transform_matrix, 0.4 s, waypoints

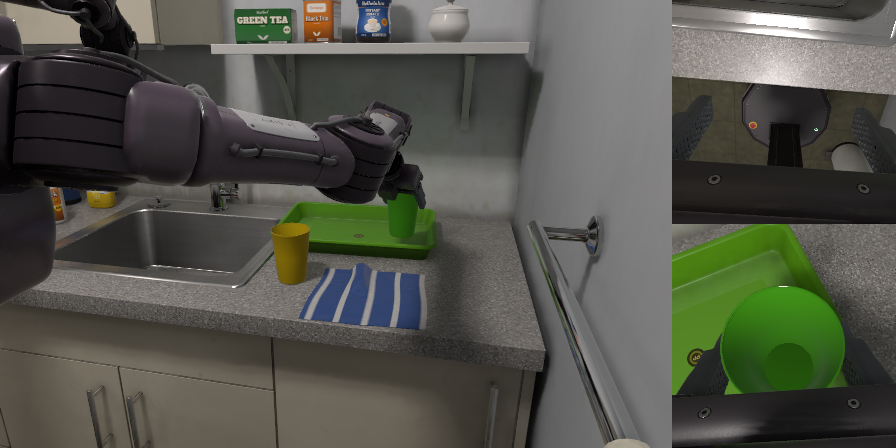R 790 -430 118, 68 -20 -71, -28 -96 0, 73. L 497 52 253, 0 0 -100, 0 -100 0, 110. Camera -291 -530 441, 92 22 -33, 23 -97 0
right matrix: 0.678 -0.281 0.680 0.790 -0.199 -0.960 -0.198 -0.430 0.708 -0.002 -0.706 0.118; gripper: 0.073
left matrix: 1.000 -0.001 -0.001 0.497 -0.001 -1.000 0.002 0.052 -0.001 -0.002 -1.000 0.253; gripper: 0.110

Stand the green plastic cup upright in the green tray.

right matrix: 0.677 -0.280 0.680 0.790 -0.199 -0.960 -0.198 -0.428 0.708 -0.001 -0.706 0.088; gripper: 0.072
left matrix: 1.000 0.000 0.000 0.497 0.000 -1.000 0.002 0.052 0.000 -0.002 -1.000 0.253
